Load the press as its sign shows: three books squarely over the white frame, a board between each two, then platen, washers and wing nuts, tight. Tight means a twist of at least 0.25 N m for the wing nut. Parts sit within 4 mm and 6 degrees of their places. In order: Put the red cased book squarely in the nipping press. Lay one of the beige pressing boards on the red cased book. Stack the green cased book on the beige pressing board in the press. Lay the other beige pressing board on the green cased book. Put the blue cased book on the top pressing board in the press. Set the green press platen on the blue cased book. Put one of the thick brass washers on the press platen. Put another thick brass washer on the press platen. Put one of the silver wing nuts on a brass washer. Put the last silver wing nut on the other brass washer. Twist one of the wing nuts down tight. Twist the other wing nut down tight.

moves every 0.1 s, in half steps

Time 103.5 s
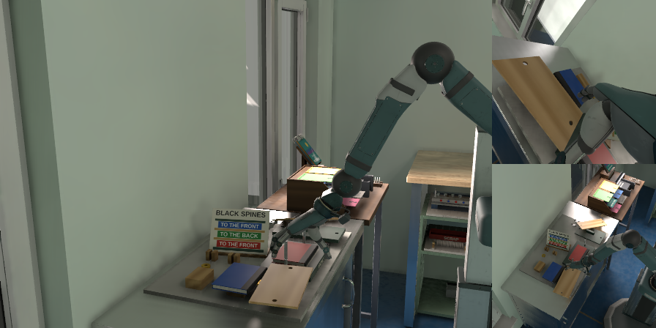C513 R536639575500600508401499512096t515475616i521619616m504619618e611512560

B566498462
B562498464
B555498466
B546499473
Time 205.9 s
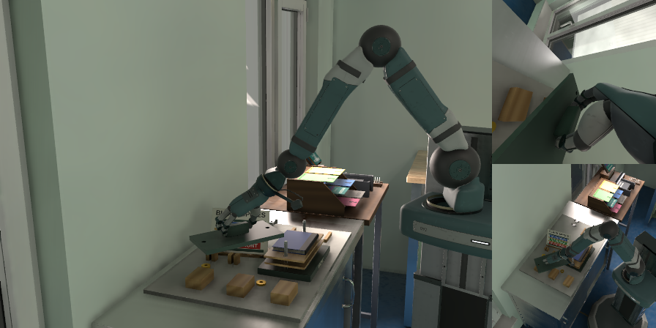C513 R494621580475584549413502451064t515508624i521586625m504587625e581502565

R476504402500480500500
R482502422500484500500
R488500446500490500500
R496496472500494500500
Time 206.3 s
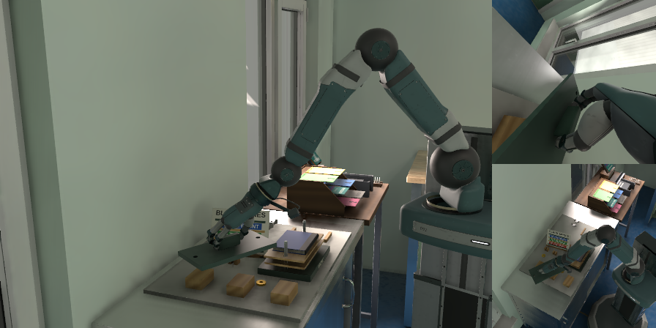C513 R489622564469584546419503441064t515508624i521586625m504587625e578504560

hold
hold
hold
Rt501538492
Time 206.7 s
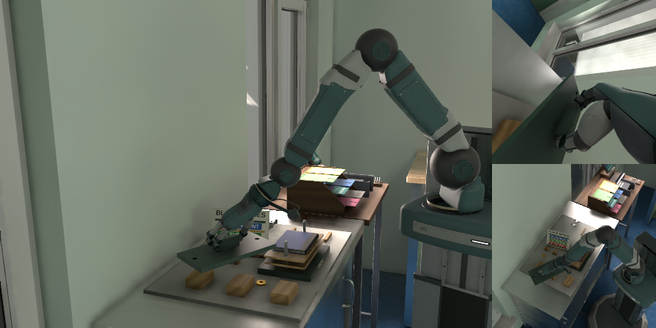C513 R489622563469584545420503440064t515508624i521586625m504587625e578504559

hold
R502494499
hold
hold
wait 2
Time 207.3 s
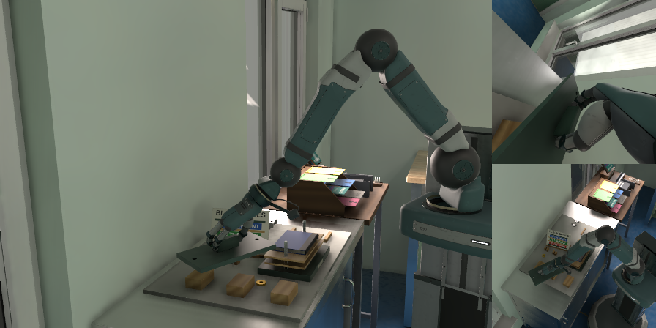C513 R489622563469584545420503440064t515508624i521586625m504587625e578504559

hold
R503494500
R504494502
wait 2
B497500503
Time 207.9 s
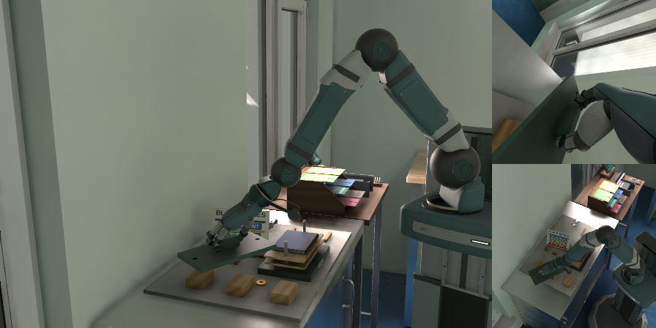C513 R489622563469584545420503440064t515508625i521586625m504587625e578504559

B490500509
B478500518
B466499529
R507490502 B455498539
